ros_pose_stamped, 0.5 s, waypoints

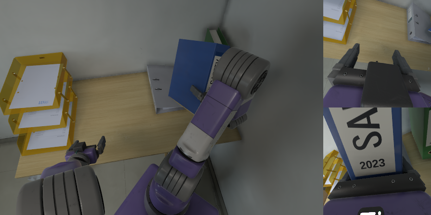R 154 -580 292, 82 -47 -33, -58 -72 -39, 82. L 394 -101 269, 52 -56 -64, -71 -70 4, 94. Camera 10 -57 952, 30 -43 -85, -82 -58 0
right_pose: {position: {x: 0.1536, y: -0.5795, z: 0.2923}, orientation: {x: 0.725, y: -0.373, z: 0.578, w: 0.029}}
right_gripper: {position: 0.0820}
left_pose: {position: {x: 0.3936, y: -0.1013, z: 0.2685}, orientation: {x: 0.839, y: -0.341, z: 0.383, w: 0.180}}
left_gripper: {position: 0.0940}

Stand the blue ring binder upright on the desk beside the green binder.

right_pose: {position: {x: 0.1270, y: -0.6905, z: 0.2131}, orientation: {x: 0.646, y: -0.289, z: 0.646, w: 0.286}}
right_gripper: {position: 0.0719}
left_pose: {position: {x: 0.3934, y: -0.1009, z: 0.2686}, orientation: {x: 0.839, y: -0.341, z: 0.383, w: 0.180}}
